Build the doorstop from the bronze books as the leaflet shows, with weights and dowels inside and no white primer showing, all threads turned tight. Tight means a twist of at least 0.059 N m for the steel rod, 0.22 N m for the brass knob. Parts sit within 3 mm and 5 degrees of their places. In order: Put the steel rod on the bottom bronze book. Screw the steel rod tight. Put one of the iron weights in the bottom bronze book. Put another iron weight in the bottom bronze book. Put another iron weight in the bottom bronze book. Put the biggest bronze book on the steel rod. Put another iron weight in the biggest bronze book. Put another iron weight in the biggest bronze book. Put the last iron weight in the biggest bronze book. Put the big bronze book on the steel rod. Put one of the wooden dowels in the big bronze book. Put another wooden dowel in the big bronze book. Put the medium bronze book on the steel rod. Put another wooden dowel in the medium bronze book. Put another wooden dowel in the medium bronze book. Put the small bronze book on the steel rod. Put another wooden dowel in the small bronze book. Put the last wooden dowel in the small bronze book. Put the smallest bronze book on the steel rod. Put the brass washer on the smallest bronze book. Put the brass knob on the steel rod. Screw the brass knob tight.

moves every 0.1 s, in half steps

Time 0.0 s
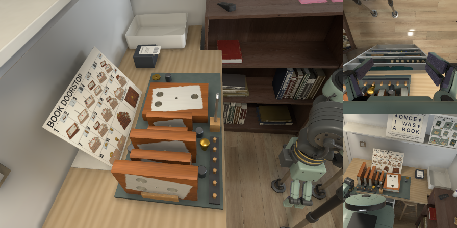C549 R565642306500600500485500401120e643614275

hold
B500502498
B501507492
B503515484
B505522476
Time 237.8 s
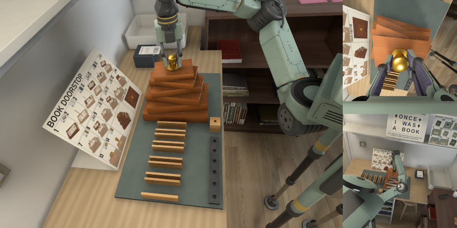C549 R490610408500600500600500501033e571583426

R500500500500610500500e503502500
R500500500500610500500e505492497
R500500500500612500500
R500500500499604502500e513482490
R500500500499566502500
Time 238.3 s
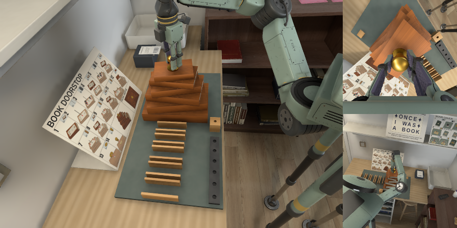C549 R490611408500600500557500418033e573580424

R500500500500524500500
hold
hold
R500502500500494500513
R498502499500482500500
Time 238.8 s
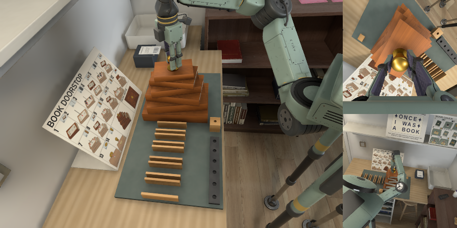C549 R490611408500600500556500417035e574580424

R498502499500446500500e489524514
R500500500500410500500
R502500501500394500500
R500500500502392501500
R500500500503390500500
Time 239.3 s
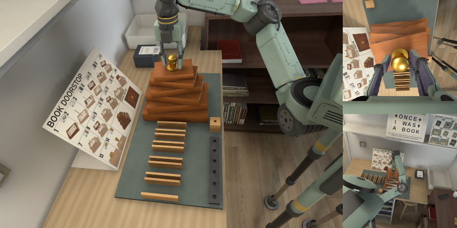C549 R490611408499600500599501488046e569588428

R500500500501392498500e482524509
R500502500501390498500e492512504
R500502500500390500500e499502502
R500500500500390500500e500500500
R500500500500392500500e500500500
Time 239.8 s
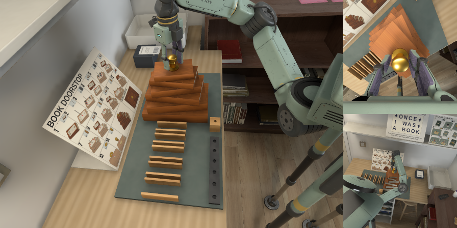C549 R490611408500600500562500578046e567591429

R500500500500392500500e500500500
R500500500500390500500e500498500
R500500500501390498500e501498498
R500500500501390498500e498500499
R500500500500392500500e500500500
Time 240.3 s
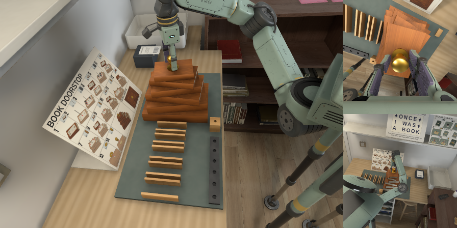C549 R490611408500600500466500594046e567591429

R500500500500390500500e502500501
R502500501500392500500e502500501
R500500500500390500500e500500500
R500500500500392500500e500500500
R500500500500392500500e500500500
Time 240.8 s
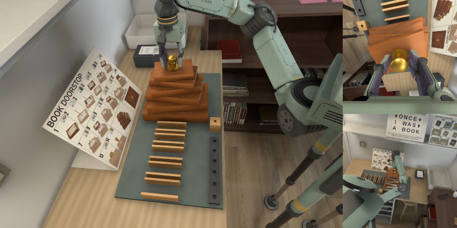C549 R490611408500600500402500520046e567591429

R500500500500392500500e500500500
R500500500500392500500e500500500
R500500500501392498500e498500499
R500500500501392498500e498500499
R500500500500390500500e500500500
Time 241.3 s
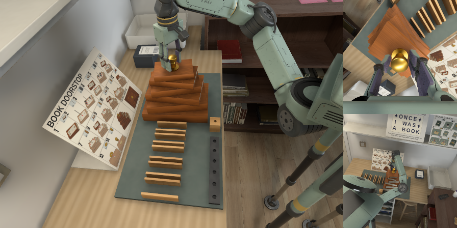C549 R490611408500600500431500428046e567591429

R500500500500390500500e503500500
R500500500500390500500e500500500
R500500500500398500460e500498500
R500500500500432500460
R500500500500466500460
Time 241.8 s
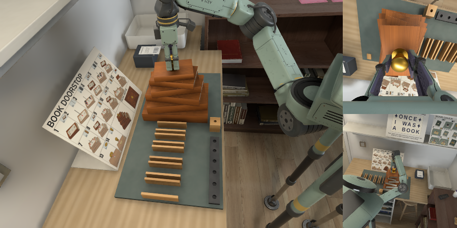C549 R490611408500600500506500400037e567591429

R500500500500490500460e501498498
hold
hold
hold
hold
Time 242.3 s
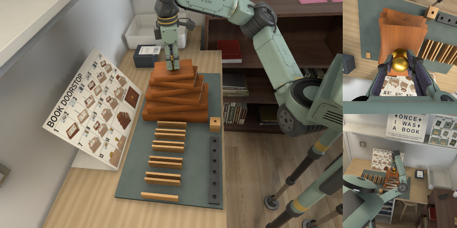C549 R490611408500600500508500400033e567591429

hold
R498500499500546500500
R498500499500592500500
R498500499502608501500
R498500499500608500500
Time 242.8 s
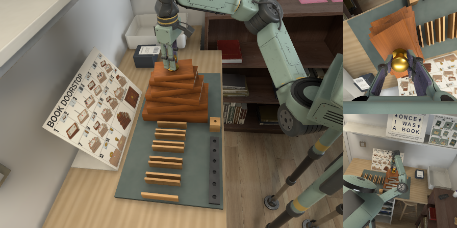C549 R490611408500600500447500415033e570587427

R500500500500610500500e510480490
R498500499500610500500e503494497
R498500499500612500500e503496497
R498500499500610500500e500500500
R498500499500610500500e500498500
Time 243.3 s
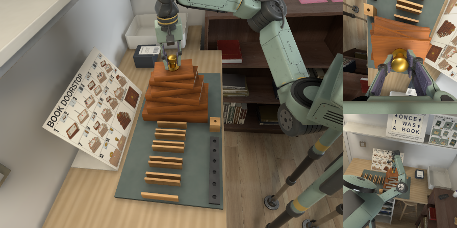C549 R490611408500600500400500503033e572584426

R500500500500610500500e500500500
R500500500500610500500e500502500
R498500499500610500500e501498498
R498500499500610500500e500500500
R500500500499612502500e503498500
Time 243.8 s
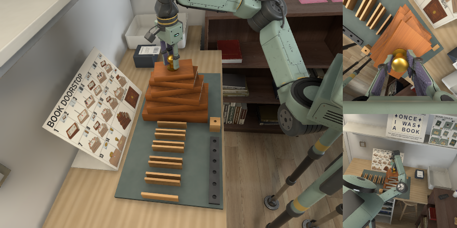C549 R490611408500600500451500587033e572583426

R500500500499612502500e503500500
R500500500500610500500e499502502
R500500500500612500500e499502502
R500500500500612500500e499502502
R500500500500612500500e499504502
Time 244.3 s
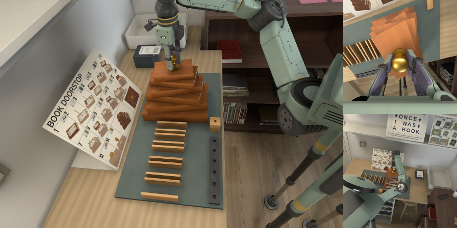C549 R490611408500600500550500587033e572583426

R500500500500610500500e501498498
R500500500500612500500e500500500
R500500500500610500500e503498500
R500500500500610500500e500498500
R500500500500612500500e500502500
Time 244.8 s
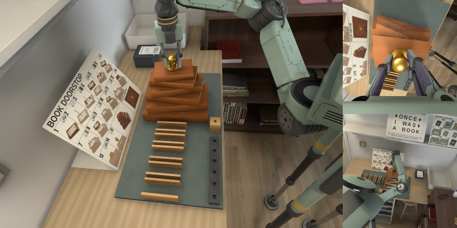C549 R490611408500600500600500501033e572583426

R500500500500612500500e501498498
R498500499500610500500e500500500
R498500499502614501500e507490495
R500500500502604501500
R500500500502564501500e510484490
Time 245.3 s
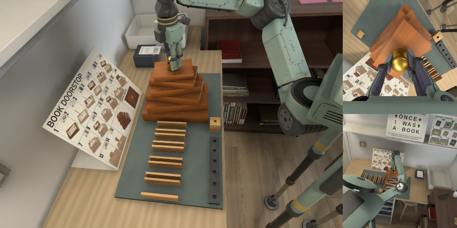C549 R490611408500600500557500418033e573581424

R498500499502522501500
hold
hold
R498500499500494500513
R500500500500482500500
